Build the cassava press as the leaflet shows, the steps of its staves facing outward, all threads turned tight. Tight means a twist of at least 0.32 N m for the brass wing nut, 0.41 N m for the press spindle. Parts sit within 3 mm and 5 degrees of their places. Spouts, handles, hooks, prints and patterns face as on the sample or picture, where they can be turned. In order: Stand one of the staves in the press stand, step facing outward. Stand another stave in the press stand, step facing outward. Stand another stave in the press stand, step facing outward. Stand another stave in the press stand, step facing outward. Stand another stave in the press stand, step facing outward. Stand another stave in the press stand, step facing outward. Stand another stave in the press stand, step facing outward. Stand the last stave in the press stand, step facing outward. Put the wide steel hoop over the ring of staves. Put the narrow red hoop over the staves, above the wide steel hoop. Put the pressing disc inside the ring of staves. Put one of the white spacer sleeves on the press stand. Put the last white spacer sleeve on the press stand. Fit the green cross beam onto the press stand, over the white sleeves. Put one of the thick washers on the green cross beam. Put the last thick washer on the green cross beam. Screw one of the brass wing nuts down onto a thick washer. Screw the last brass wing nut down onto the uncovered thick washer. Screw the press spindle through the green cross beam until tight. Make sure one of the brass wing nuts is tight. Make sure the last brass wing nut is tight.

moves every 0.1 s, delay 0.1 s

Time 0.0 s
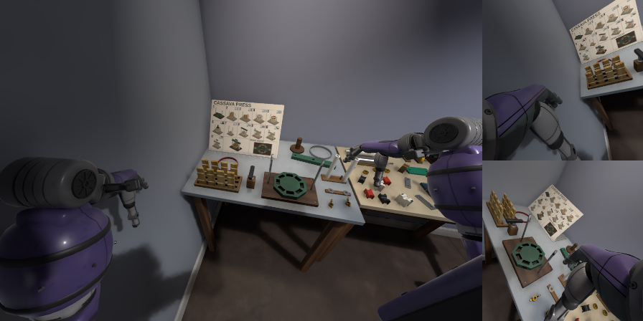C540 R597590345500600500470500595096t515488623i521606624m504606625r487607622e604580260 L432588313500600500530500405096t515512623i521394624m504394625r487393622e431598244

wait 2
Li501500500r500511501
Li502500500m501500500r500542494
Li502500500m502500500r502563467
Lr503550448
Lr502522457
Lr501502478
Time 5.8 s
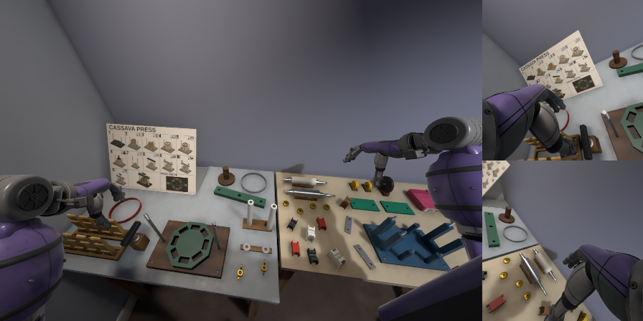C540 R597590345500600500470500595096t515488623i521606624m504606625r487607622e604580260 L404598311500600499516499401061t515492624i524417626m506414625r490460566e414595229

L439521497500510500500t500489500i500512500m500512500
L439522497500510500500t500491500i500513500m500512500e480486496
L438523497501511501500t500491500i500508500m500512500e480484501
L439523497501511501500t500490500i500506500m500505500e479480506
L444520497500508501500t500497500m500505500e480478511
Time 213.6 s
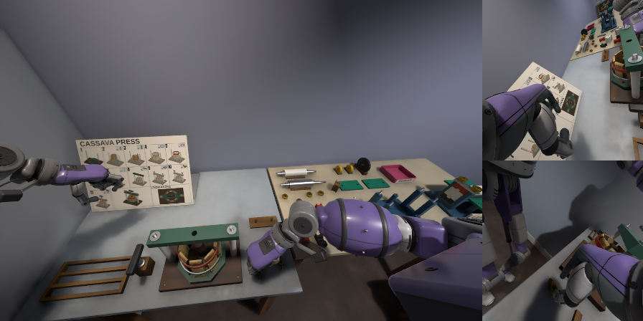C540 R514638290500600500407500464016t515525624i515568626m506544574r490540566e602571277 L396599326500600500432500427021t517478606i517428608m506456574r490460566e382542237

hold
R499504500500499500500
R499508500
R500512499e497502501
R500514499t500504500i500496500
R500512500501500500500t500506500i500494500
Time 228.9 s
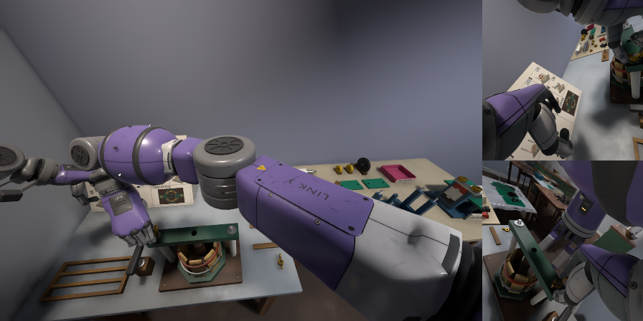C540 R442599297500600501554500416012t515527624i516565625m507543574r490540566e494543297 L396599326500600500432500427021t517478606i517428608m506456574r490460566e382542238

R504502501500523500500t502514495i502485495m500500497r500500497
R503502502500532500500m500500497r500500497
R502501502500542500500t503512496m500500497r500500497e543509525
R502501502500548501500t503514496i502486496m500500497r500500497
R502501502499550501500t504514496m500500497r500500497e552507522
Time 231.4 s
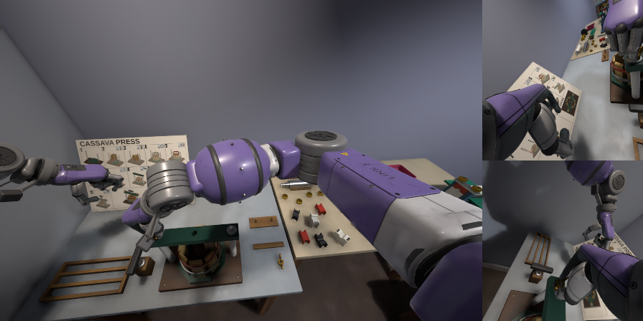C540 R443599297500600500409500541007t513532624i516562625m506544569r490541561e537553315 L396599326500600500432500427021t517478606i517428608m506456574r490460566e382542238

R500501502501531501500t502501500i500497500
R501501502501519500500i500498500m500500501r500499501
R501501501500509500500t503501500i500499500
Rm500500502r500500502
Ri499500499
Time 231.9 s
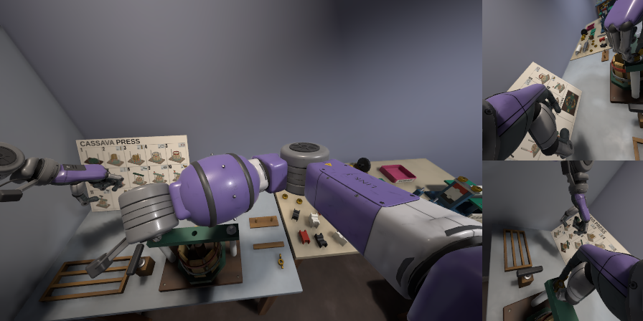C540 R443599297499600500425499566007t512531624i516562626m506544570r490541562e532556313 L396599326500600500432500427021t517478606i517428608m506456574r490460566e382542238

Rr500500501
R501501502500505499500m500500501
R501501502500512499500t503502500i499499500
R501501502500524500500i499498500
R501501502500537500500m500500499
R501501501500545499500r500500499e461502486
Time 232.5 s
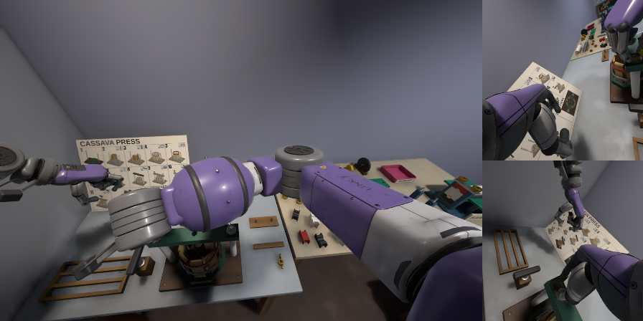C540 R443599297499600500443500582007t511531624i516562625m507544572r490541563e524560309 L396599326500600500432500427021t517478606i517428608m506456574r490460566e382542238

R502501501500548499500e458486488
R502501501501542499500e465480491
R503501501501532499500t507502500r500500501e474483493
R503501501501520499500i499498500m500500501e484488496
Rt509501501
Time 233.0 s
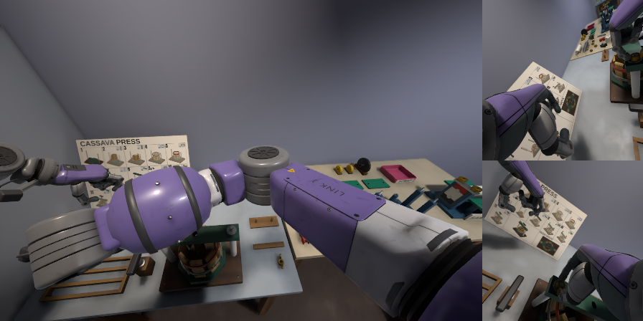C540 R443599297499600500508500600007t506530623i517561625m507544571r490541563e509552305 L396599326500600500432500427021t517478606i517428608m506456574r490460566e382542237

R504500500500504499500
Rr500500501
R503501500
Rm500500501
hold
R503501500500498499500i499500500
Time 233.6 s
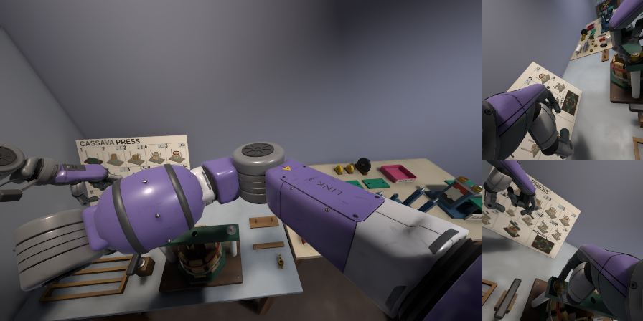C540 R443599297499600500512500599008t505530624i518561626m507544572r490541564e508552305 L396599326500600500432500427021t517478606i517428608m506456574r490460566e382542237

R503501500500490499500t510500501i499503500m500500501r500500501
R503501500500478499500t510498501i499505500
R503501500500465499500t508497501i498506500m500500501r500499501e528486517
R502500501500456500500t507497500i498506500
R501498501499453500500t505497500i498506500r500500501
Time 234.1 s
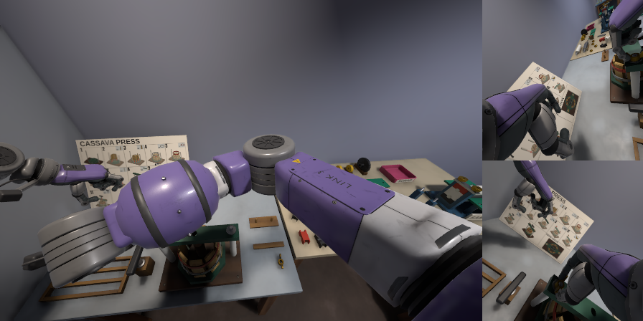C540 R443600297500600501472499596011t513528625i517564625m507544574r490540566e519547311 L396599326500600500432500427021t517478606i517428608m506456574r490460566e382542238

R500497500499452500500t501499500i498503500e540483516
R500494500500451500500i499500500
R500493500500450500500
R500493500499451500500e528481506
R500494501499454500500e518479504
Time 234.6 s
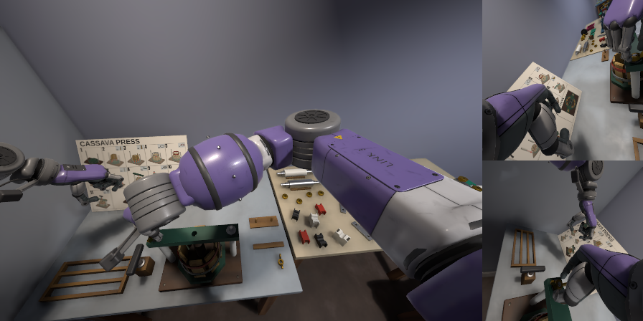C540 R444598297501600501411501546015t516526625i515568625m507544574r490540566e534540317 L396599326500600500432500427021t517478606i517428608m506456574r490460566e382542237

R500494501499458501500e508477502
R499494501499462501500
R498493501500463501500
R498494500499462501500e493518499
R500496501499461501500
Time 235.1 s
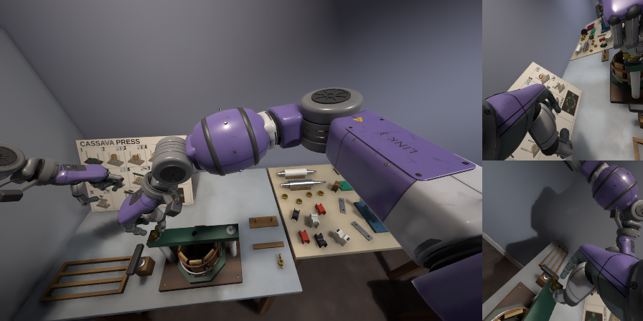C540 R444595297501600501404501472015t516526625i515568625m507544574r490540566e538532318 L396599326500600500432500427021t517478606i517428608m506456574r490460566e382542238

R500498501500456500500
R500499500501453500500
R499500499500451500500
R499500500500451500500t499502500i500499500e454501485
R500500500500451500500t500507499i501494499m500500499r500500498
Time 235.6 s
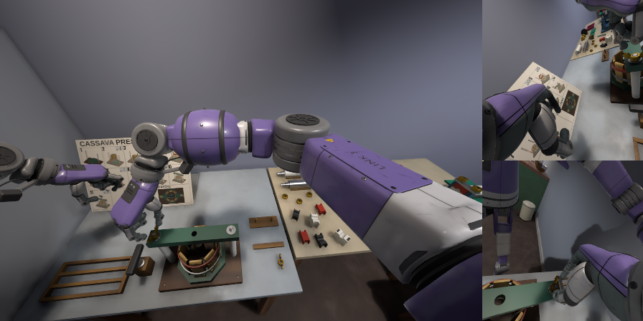C540 R444594297500600500462500407014t516526625i515567625m507544574r490540566e519542312 L396599326500600500432500427021t517478606i517428608m506456574r490460566e382542237

R500500500501451500500t500502500i500499500m500500501r500500499
R500501499501452499500i500499500
R500500500502456499500r500500501e458490474
R500500501502466499500
R500502501501479500500
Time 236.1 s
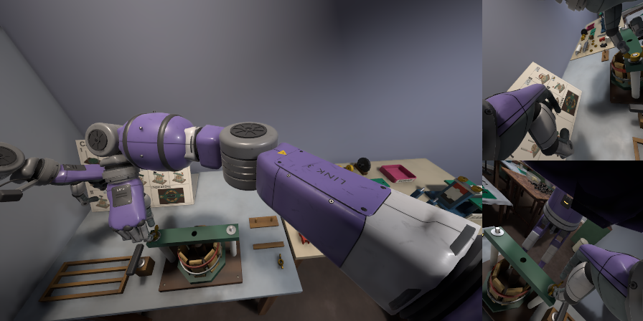C540 R444594297500600499538499408011t515529625i515565625m507543575r490540565e501540303 L396599326500600500432500427021t517478606i517428608m506456574r490460566e382542238

R500509501501491500500
R500513501
R500514501
R500511500t500502500
Rt500506499i500496499m500500498r500500499
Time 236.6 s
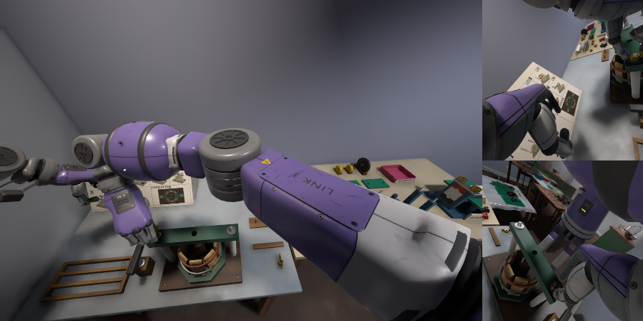C540 R444599297500600500555500416011t515529625i515565625m507544575r490540566e496542298 L396600326500600500432500427021t517478606i517428608m506456574r490460566e382542238

R500501500500502500500t500501500i499500500m499500500r500499500
R500500500500509500500t500504499i500496499m500500499r500500499
R500501500500518500500t501506498i501496499m500500497r500500497
R500501500500529500500i501495499e525502519
R500500500500538500500t501505499m500500497r500500497
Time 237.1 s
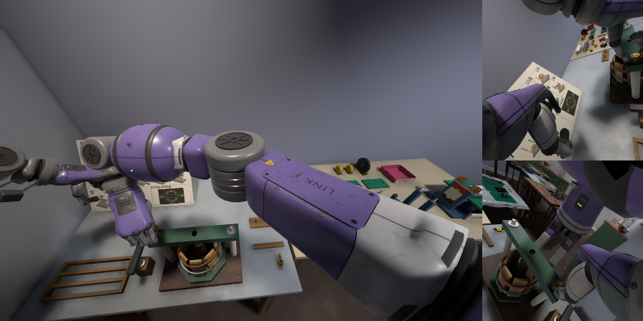C540 R443600297500600500539500408006t514532624i516562625m507544572r490540564e501543303 L396599326500600500432500427021t517478606i517428608m506456574r490460566e382542238

R501500500500543500500t501506499m500500497r500500497
R500500500500544501500t504506499i500496499m500500497
R499500500499542501500i499495499m500500497r500500497e543502518
R498499501499539501500i499496499m500500497r500501498
R498499501500530501500i498497499
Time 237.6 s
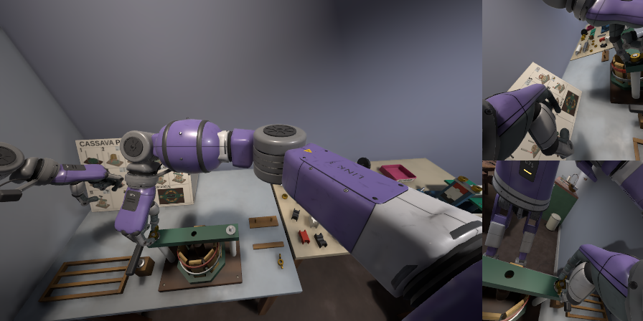C540 R444600297501600500465501406005t503532623i518561625m507544567r490540559e522545313 L396599326500600500432500427021t517478606i517428608m506456574r490460566e381542237

R498500502500519501500t512504500i498498499m500501499r500501499
R498499502500510501500t513503501i497500500m500500501r500501500
Rt514502501m500500502r500500502
Rm500500502
Ri498501500m500500502r500499502
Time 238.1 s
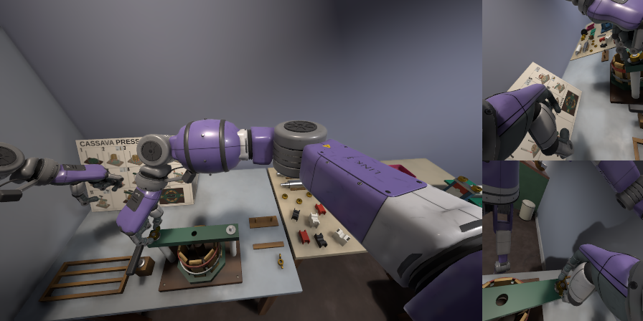C540 R444600297500600500446500416006t500532622i518561625m507544567r490542560e527545314 L396599326500600500432500427021t517478606i517428608m506456574r490460566e381542237

R497500503500504501500t515502502m500500502r500500502
R497500503500509500500i497502500m500500502r500500502
R498499503501514500500m500500502r500500502
R498500503501515501500t516501502i497503500m500500502
R498500503500513501500r500499501
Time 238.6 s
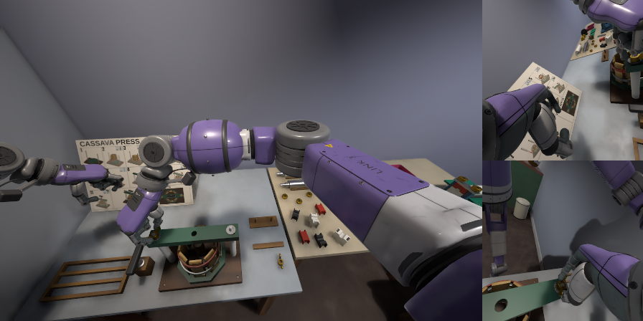C540 R444600297501600500436500423006t502532623i518561625m507544570r490541563e530545315 L396599326500600500432500427021t517478606i517428608m506456574r490460566e381542237

Rm500500502r500499501
Rt513501501
Rt513502501r500500501
Ri497500500
R498500503501505501500t513503501m500500499r500501499e503494501
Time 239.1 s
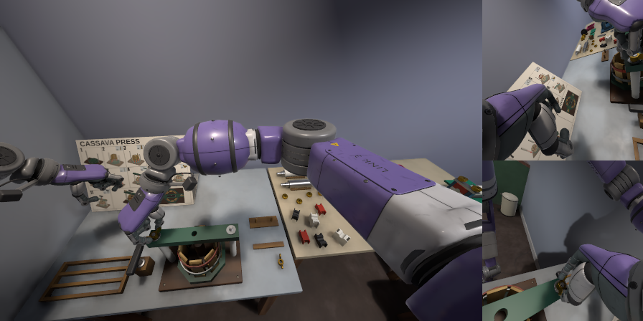C540 R444600297500600499431500427006t502532623i518561625m507544572r490540564e531545316 L396599326500600500432500427021t517478606i517428608m506456574r490460566e381542237

R498500503501511500500i498500500m500500498
R498500503501517500500
R498500504501519501500t515502501i498502500
R498499504501518501500i497502500
Ri496503500m500500501
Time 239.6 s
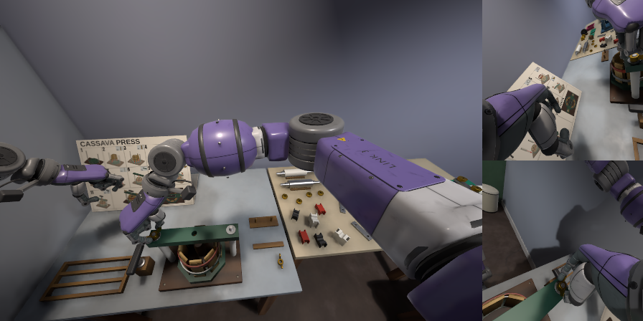C540 R444600296500600500418500443005t496532621i519560625m507544571r490541563e534542317 L396599326500600500432500427021t517478606i517428608m506456574r490460566e381542238

Rt519500503r500499501
hold
Rt520501503i496502500
R498499506500503500500t519501503i498503501 L501500501
R498499506500498500500t518499503i498504501m500500501r500500501 L506500502
R498499505501489500500t517496503i497506500m500500502r500500502 L513501505
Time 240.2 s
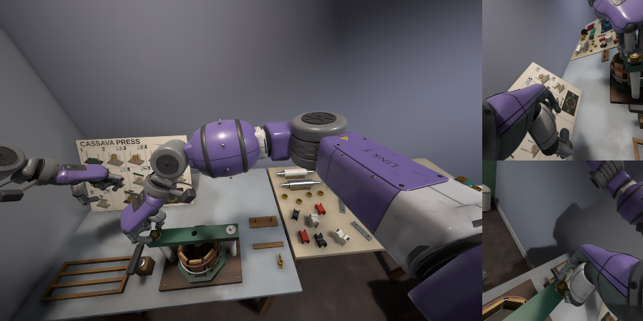C540 R444600296500600499417499444004t496533621i519560625m507544571r490540564e535542317 L396599326500600500432500427021t517478606i517428608m506456574r490460566e381542238

R498500505501477500500t516494503i497507500m500500503 L523501508
R498500504501469500500t517494503i497507501 L530500509
R498500502501466500500t516494502i497507501e469502493 L533500510e504497511
R499500501501468500500t516493502i497507501 L530500509
R500500501500477500500t514494501i496507501 L521499506
